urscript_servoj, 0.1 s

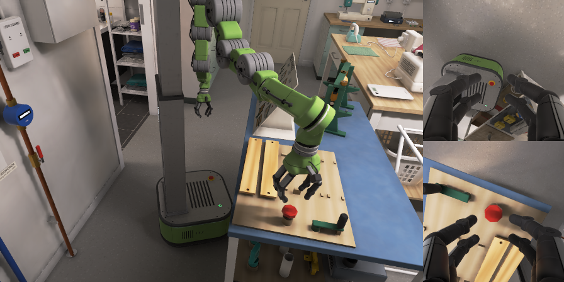R joints 82 40 39 16 141 117 -120, 161 -779 990, 0 0 -100, -100 4 0, 50, tips 19 -33 147, 18 33 146, -18 33 147, -18 -33 147. L joints 74 -1 -9 70 155 86 -88, 135 390 603, -6 -20 -98, 98 19 -10, 40, tips 18 28 147, 18 -27 147, -18 -27 147, -18 27 147. Torso joints 784. Base. Camera -219 -1311 1574, 20 80 -56, 98 -22 3
servoj([1.4360, 0.7051, 0.6869, 0.2761, 2.4536, 2.0501, -2.0868]) # right
rq_move(155) # right
set_thumb([0.019, -0.033, 0.147]) # right
set_index([0.018, 0.033, 0.146]) # right
set_middle([-0.018, 0.033, 0.147]) # right
set_ring([-0.018, -0.033, 0.147]) # right
servoj([1.2953, -0.0201, -0.1501, 1.2290, 2.7020, 1.5072, -1.5346]) # left
rq_move(175) # left
set_thumb([0.018, 0.028, 0.147]) # left
set_index([0.018, -0.027, 0.147]) # left
set_middle([-0.018, -0.027, 0.147]) # left
set_ring([-0.018, 0.027, 0.147]) # left
set_torso([0.784])
set_base([0.000, 0.000, 0.0000])

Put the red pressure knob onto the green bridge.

servoj([1.4371, 0.7243, 0.6619, 0.2721, 2.4599, 2.0389, -2.0814]) # right
servoj([1.2930, -0.0293, -0.1486, 1.2400, 2.7009, 1.5095, -1.5332]) # left
rq_move(174) # left
set_thumb([0.018, 0.029, 0.147]) # left
set_index([0.018, -0.028, 0.147]) # left
set_middle([-0.018, -0.028, 0.147]) # left
set_ring([-0.018, 0.028, 0.147]) # left
set_base([0.000, 0.000, 0.0001])
